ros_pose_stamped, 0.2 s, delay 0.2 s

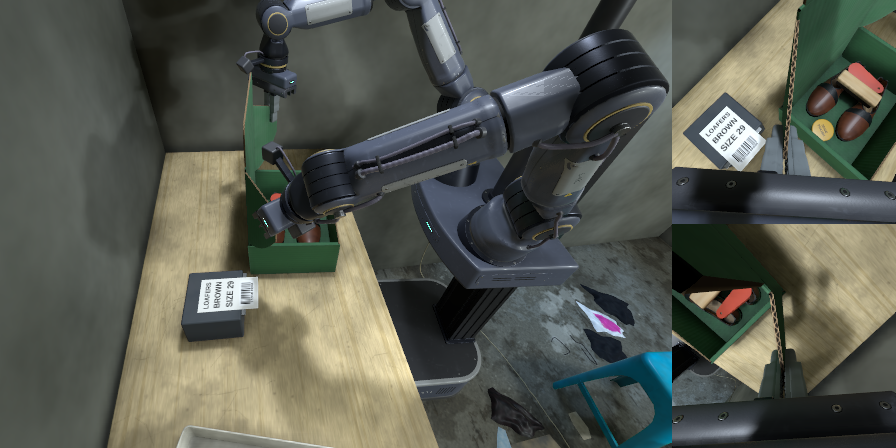R 586 -184 1074, 4 2 -100, 79 -61 2, 2. L 583 187 1055, 38 -45 -81, -79 -62 -2, 2. Base. Camera 565 637 1515, -16 -69 -71, -99 12 11
right_pose: {position: {x: 0.5864, y: -0.1839, z: 1.0736}, orientation: {x: 0.897, y: 0.441, z: 0.024, w: 0.002}}
right_gripper: {position: 0.0022}
left_pose: {position: {x: 0.5830, y: 0.1871, z: 1.0551}, orientation: {x: 0.853, y: -0.419, z: 0.284, w: 0.125}}
left_gripper: {position: 0.0024}
base: {forward: 0.0000, left: 0.0000, turn_left: 0.000}

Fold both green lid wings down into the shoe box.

right_pose: {position: {x: 0.5682, y: -0.1689, z: 1.0711}, orientation: {x: 0.953, y: 0.301, z: 0.036, w: 0.005}}
right_gripper: {position: 0.0001}
left_pose: {position: {x: 0.5635, y: 0.1697, z: 1.0536}, orientation: {x: 0.900, y: -0.291, z: 0.315, w: 0.084}}
left_gripper: {position: 0.0003}
